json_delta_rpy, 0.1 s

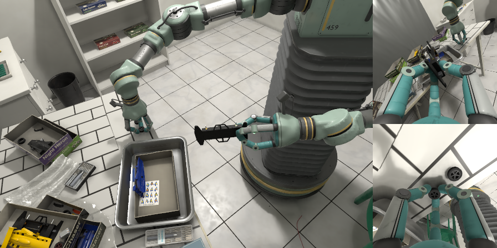R 373 -712 765, 1 0 -100, -76 65 0, 20, tips 0 -17 147, 14 8 147, -16 12 147. L 517 -338 954, 4 -99 -15, -100 -4 -2, 5, tips 0 18 146, 4 -5 142, -6 -5 141. Camera 948 -372 1468, -65 -17 -74, -16 98 -8

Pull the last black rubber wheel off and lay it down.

{"right": {"grip": 0.16, "thumb": {"thumb_x": 0.0, "thumb_y": -1.2, "thumb_z": 0.1}, "index": {"index_x": 1.1, "index_y": 1.1, "index_z": 0.1}, "middle": {"middle_x": -1.1, "middle_y": 1.2, "middle_z": 0.1}}, "left": {"position": {"x": 0.5, "y": -0.4, "z": 0.1}, "rotation": {"roll": -0.4, "pitch": 5.8, "yaw": 1.0}, "thumb": {"thumb_x": 0.0, "thumb_y": 1.0, "thumb_z": 1.0}, "index": {"index_x": 2.0, "index_y": -1.1, "index_z": 2.0}, "middle": {"middle_x": -2.0, "middle_y": -1.0, "middle_z": 2.0}}}
